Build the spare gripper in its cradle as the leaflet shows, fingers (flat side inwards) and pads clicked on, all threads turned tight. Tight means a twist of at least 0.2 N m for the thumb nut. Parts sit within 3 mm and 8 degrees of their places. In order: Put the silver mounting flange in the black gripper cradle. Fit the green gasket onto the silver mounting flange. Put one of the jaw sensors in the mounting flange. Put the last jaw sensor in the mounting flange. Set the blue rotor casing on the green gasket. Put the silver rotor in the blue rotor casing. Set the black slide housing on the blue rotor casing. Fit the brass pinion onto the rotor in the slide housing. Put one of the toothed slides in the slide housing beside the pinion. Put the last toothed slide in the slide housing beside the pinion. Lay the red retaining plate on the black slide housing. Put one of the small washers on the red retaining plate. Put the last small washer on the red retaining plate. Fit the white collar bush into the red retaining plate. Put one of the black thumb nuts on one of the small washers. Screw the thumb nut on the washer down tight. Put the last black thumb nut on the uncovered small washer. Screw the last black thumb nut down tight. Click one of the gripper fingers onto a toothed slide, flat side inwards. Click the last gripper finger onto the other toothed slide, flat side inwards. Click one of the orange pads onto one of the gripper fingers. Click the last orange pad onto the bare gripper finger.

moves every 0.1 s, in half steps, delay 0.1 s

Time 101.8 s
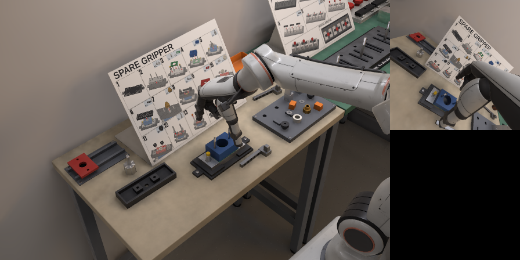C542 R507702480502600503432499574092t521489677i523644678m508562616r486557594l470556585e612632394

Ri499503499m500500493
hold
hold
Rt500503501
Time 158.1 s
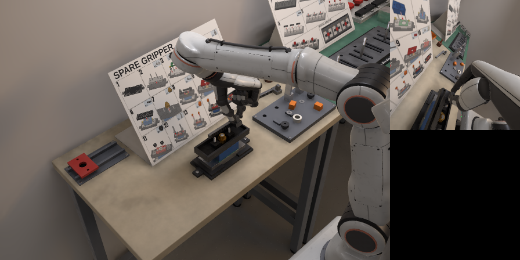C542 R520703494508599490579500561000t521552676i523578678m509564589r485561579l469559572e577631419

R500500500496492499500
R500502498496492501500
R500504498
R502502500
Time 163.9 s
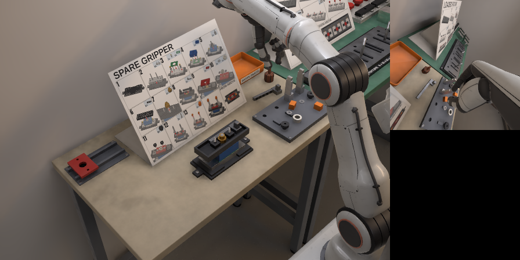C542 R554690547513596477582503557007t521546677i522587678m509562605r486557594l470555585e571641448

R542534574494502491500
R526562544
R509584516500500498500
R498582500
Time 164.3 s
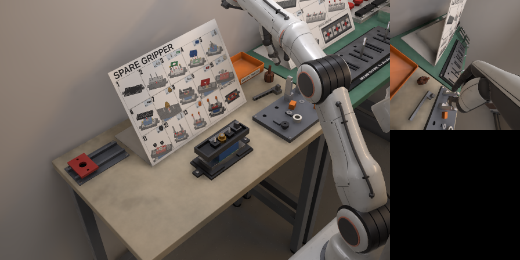C542 R562700560518594471583502556007t521546677i522587679m509562605r486557594l470555585e568652463

R496572497
R496558497
R498544498
R498530498
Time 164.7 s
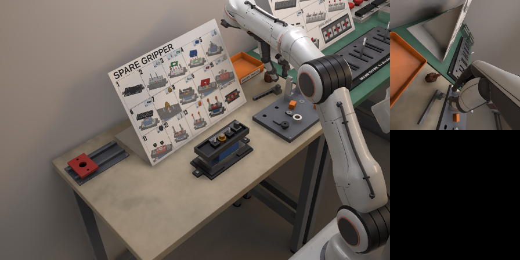C542 R561714560518594471583501556007t521546677i522587679m509562605r486557594l470555585e569651463

R498518498
R498508498
hold
hold
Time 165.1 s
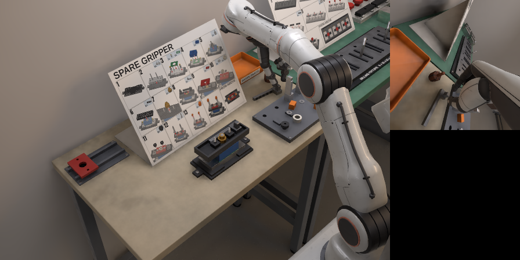C542 R561719560518594472583501556007t521546677i522587679m509562605r486557594l470555585e568651463

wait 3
R500502498
R500506498
R498508500502498498500
R498508500
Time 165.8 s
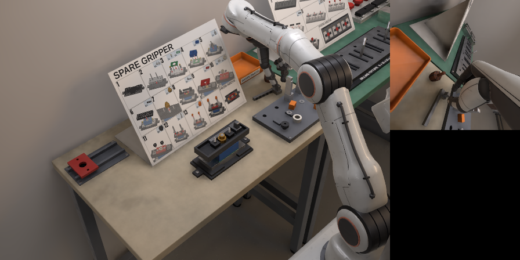C542 R561720560518594472583501556007t521546677i522587679m509562605r486557594l470555585e568651462

R498506498
R500508498
R500508498
R500508498
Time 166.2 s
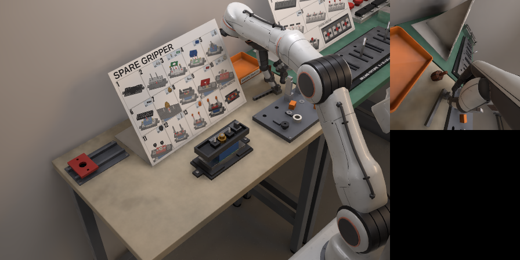C542 R560722560519594473582500557007t521546677i522587679m509562605r486557594l470555585e568651462

R500506498
R500506498
R502506498
R502504500
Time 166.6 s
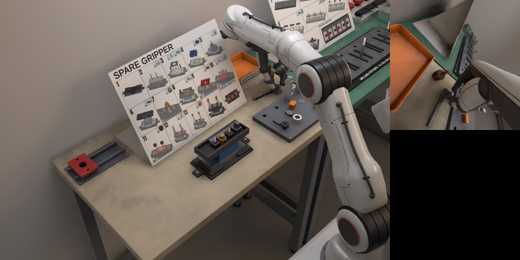C542 R560724560519594473582500557007t521546677i522587679m509562605r486557594l470555585e568651462

hold
R500498498
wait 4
R500498498
hold
R501498496
hold
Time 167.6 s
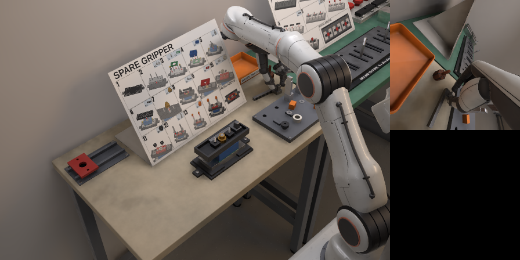C542 R560725561519594473582500557007t521546677i522587679m509562605r486557594l470555585e568651462

R500498498
hold
Rt500507500i500494500
hold
Ri501493500
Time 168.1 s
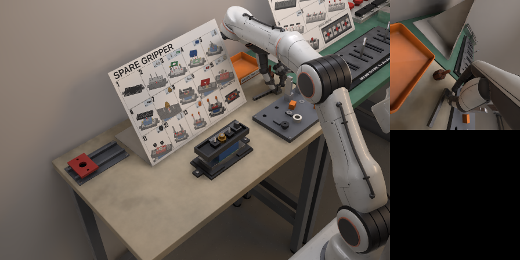C542 R560725560519594473582500557002t521549677i522584679m509562605r486557594l470555585e568651462

Rt500503499i500497499
Rt501510497i502490497m500500498r500500498l500501498
Rt502519493i503481493m500499495r500500496l501500496
Rt503526490i505474489r500500496l501501496
Rm500500495r500500496l501501496
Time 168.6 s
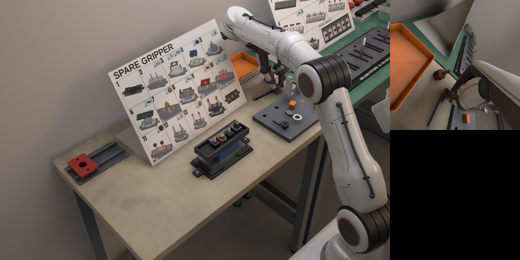C542 R560725560519594473582500557000t521553677i523581678m509562603r486557592l470556583e568651462

Ri504475490m500500495r500500496l501501496
Rr500500496
Rm500500496r499501496l500501497
Rm500500496r499501496l500501497
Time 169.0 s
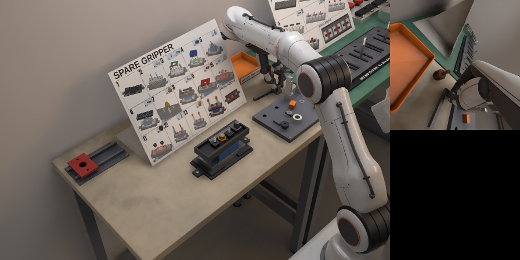C542 R560725560519594473582500557000t521553676i523580678m509562597r487557587l471557578e568651462

hold
R500494498m500500496r500501496l500501497
R500488498
R500478498m500501497l500501498
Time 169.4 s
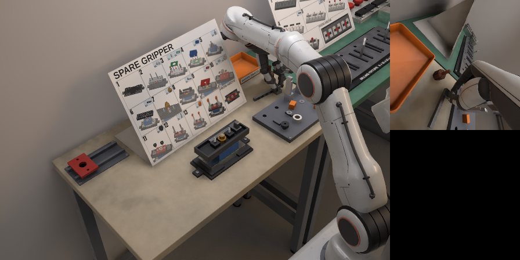C542 R560725560519594473582500557000t521553676i523580678m509562593r486558583l470558575e568651462

R500468498m500502498r500502498
R500460498
R502456498
R502456498m500500499r499502499
